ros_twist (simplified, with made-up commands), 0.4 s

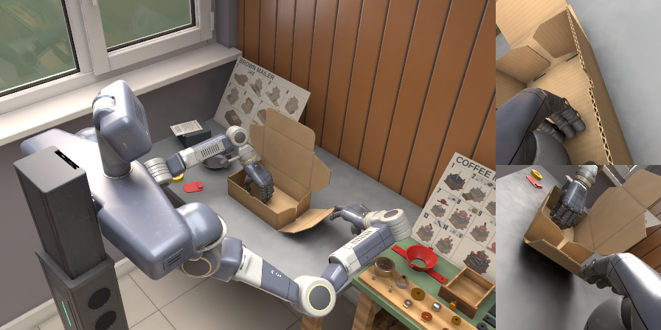R 582 -294 103, 15 26 -95, 20 94 29, 96, tips 15 -11 123, 21 104 125, 4 106 125, -12 106 122, -27 101 104. L 572 73 20, -2 12 -99, -16 98 12, 35, tips 15 -22 125, 21 -72 124, 4 -72 125, -13 -72 122, -28 -75 109. Base. Camera -393 -818 1175, 57 55 -61, 70 -72 1

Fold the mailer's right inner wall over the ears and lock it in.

right_twist: {linear: {x: 0.004, y: 0.127, z: -0.008}, angular: {x: 0.20, y: -0.03, z: -0.02}}
right_gripper: {position: 0.078}
right_thumb: {thumb_x: 0.001, thumb_y: 0.009, thumb_z: 0.000}
right_index: {index_x: 0.000, index_y: -0.014, index_z: 0.000}
right_middle: {middle_x: 0.000, middle_y: -0.029, middle_z: 0.000}
right_ring: {ring_x: 0.000, ring_y: -0.028, ring_z: -0.002}
right_little: {little_x: 0.000, little_y: -0.014, little_z: 0.005}
left_twist: {linear: {x: 0.000, y: 0.000, z: 0.000}, angular: {x: 0.00, y: 0.00, z: 0.00}}
left_gripper: {position: 0.040}
left_thumb: {thumb_x: 0.000, thumb_y: 0.000, thumb_z: 0.000}
left_index: {index_x: 0.000, index_y: 0.000, index_z: 0.000}
left_middle: {middle_x: 0.000, middle_y: 0.003, middle_z: 0.002}
left_ring: {ring_x: 0.000, ring_y: 0.000, ring_z: 0.000}
left_little: {little_x: 0.000, little_y: 0.000, little_z: 0.000}
cmd_vel: {linear: {x: 0.000, y: 0.000}, angular: {z: 0.000}}
